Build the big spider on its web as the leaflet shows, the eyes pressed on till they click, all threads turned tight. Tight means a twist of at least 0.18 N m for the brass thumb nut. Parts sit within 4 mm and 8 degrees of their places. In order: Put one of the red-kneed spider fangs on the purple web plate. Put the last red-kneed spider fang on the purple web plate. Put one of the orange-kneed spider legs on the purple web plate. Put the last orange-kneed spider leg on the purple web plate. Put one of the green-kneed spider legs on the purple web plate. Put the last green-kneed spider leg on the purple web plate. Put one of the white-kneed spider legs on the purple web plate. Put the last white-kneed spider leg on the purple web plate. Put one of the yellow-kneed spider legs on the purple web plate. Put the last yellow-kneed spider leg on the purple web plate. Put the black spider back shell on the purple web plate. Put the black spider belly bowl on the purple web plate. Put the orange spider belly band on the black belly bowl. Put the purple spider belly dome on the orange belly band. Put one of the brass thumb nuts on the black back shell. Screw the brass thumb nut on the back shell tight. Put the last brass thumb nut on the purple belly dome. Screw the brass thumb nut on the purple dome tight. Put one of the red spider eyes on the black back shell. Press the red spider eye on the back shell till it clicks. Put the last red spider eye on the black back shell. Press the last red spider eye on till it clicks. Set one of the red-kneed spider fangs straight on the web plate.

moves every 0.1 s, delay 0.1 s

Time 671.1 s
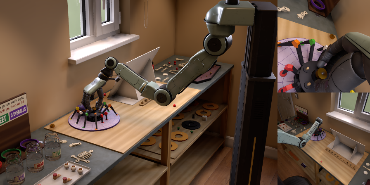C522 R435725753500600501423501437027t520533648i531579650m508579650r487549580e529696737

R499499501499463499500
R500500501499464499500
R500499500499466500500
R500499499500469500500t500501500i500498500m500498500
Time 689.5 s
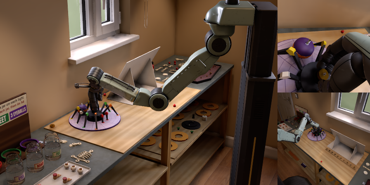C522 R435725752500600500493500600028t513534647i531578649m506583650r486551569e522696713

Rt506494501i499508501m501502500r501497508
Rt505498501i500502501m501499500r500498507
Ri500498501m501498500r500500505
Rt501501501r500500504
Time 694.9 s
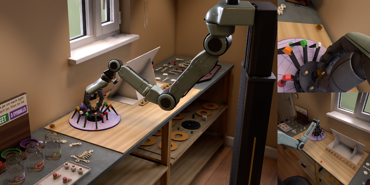C522 R436724753500600500401500486016t518539648i530575649m508574649r487548576e536704730

Rt507539482r500500497
R500500499500502500500t507537484i497479493m499481492r500501497
R500500499500515499500t506531488i497483494m499485493r500501497
R500500499500528499500t506529489i497485494m499486493r500501497
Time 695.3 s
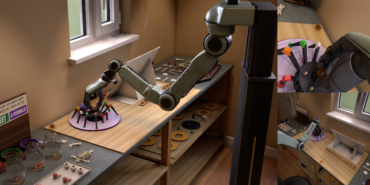C522 R436724753500600499400500501016t516539648i531573650m508574650r486549571e537704729

R500500499500533500500t508533487i497483494m499484492r500501497
R500500500501535500500t511537484i497482493m499481491r500501497
R499500500501535499500t513541481i496481492m499479489
R499500500501534499500m499478489r500501498
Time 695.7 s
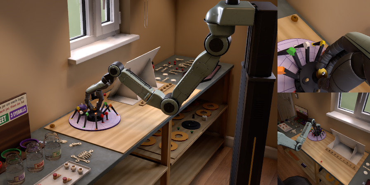C522 R436725752500600499411500545013t513540647i532570649m507575650r486550568e538707721

R500500501500530499500t515539482
R501499503500525500500t519539482m500477488r500501499
R501499503500523499500
R502499503500523499500t524538482i496487494m499475487
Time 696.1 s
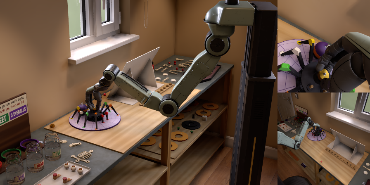C522 R435725752499600500434500575010t506542646i532567648m510576650r486552567e535706717

R502499503500523499500
R502499502500523499500t528537482m495473486
R502499502500524499500t531537483m493472486
R502498501499524499500
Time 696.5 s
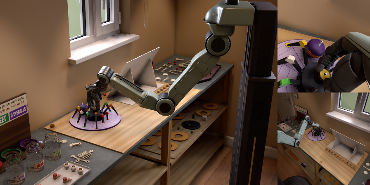C522 R436725753499600501463499593009t504543645i531568648m511575649r486552567e530702715

R500498498499523499500t532538482i496485494m496475487
R497499497500522499500i495479492m502485492
R496499498500522499500t521536482i495471489m501495499
R496498499499520500500t501526487i498480492m499497501
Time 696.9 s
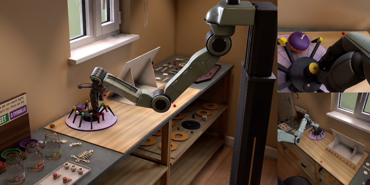C522 R436725752499600501496499600000t527559642i529569649m507554640r486552567e522697713

R499499500499513499500t497518492i499482493m500500502
Rt494485507i502502501m501514509r500497513
Ri501498501
Rr500498510
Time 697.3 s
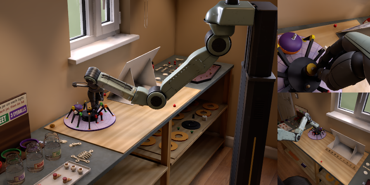C522 R436724752500600500508500600000t522551647i531570650m508563648r487548577e519694713

Ri500498500
R500500500500500500500
hold
Ri499499500
R499501499
hold
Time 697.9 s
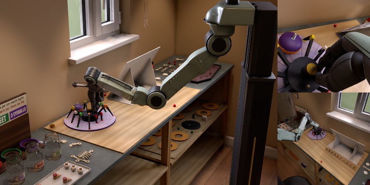C522 R435724752500600500508500600004t520544649i530568650m508567650r487548579e519694713

hold
Ri500499499
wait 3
Ri501499500
hold
R499500499
hold
hold
R499499499500496500500
R500499499500492500500i499498500
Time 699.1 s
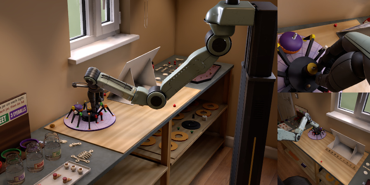C522 R435725752500600500507500600004t520544649i531568650m508567650r487548579e519694713

R500500499500491500500
R499500499500493500500t500499500i499499499m500502500
R499500499500496500500t500495500i500503499m500505500
Rt500492500i500507499m500509500
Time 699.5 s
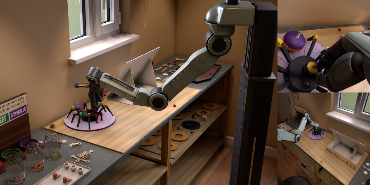C522 R436724752500600500496500600006t520544649i530570650m508568650r487548579e521696713

R499500500t500489500i500511499m500510500
Rt500491500i500513499m500509500
Rt500494500
Ri500502501
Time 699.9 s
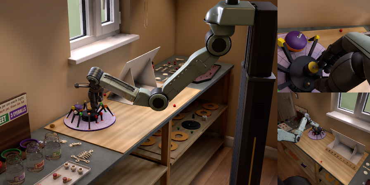C522 R435724752500600500495500600029t520533649i530582649m508580650r487548579e521696713

hold
hold
Ri500498500
hold
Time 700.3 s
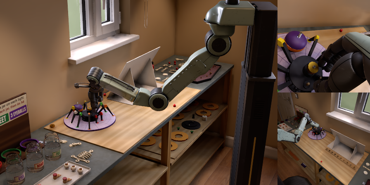C522 R435724752500600500495500600031t520531649i530581650m508581650r487548579e521696713

hold
Rt500497500i500502500m500503500
Ri500503500
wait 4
R500498500
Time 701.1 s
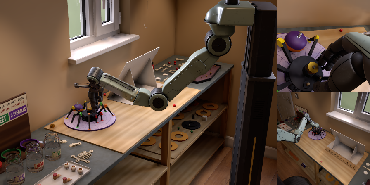C522 R435724752500600500495500600037t519528649i530584650m508584650r487548579e521696713

R500496500
R500492500
R500489500
R500490500
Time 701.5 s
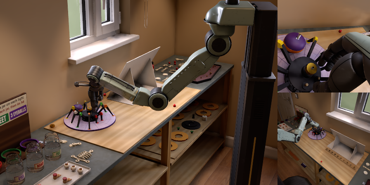C522 R435721752500600500495500600037t519528649i530584650m508584650r487548579e521695713

R500495500
hold
hold
R493494499
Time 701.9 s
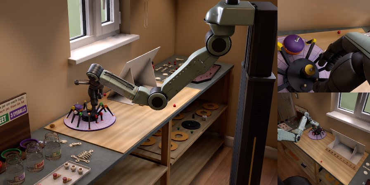C522 R435720752500600500495500600037t519528649i530584650m508584650r487548579e520695713

R487489499
R485495499
R486505500t500503500i500498500m500498500
R491510500i500499500m500499500
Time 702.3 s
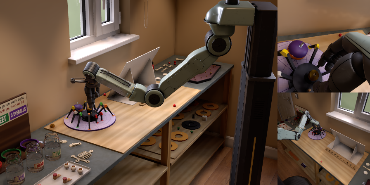C522 R429719752501600500496500600036t519529649i530584650m508584650r487548579e515690713

R497511500t500507499i500497500m500497499r500500498
R501511499t500501500i501500500m500499500r500500501
R501509500i500499500m500499500r500500501
R500507500
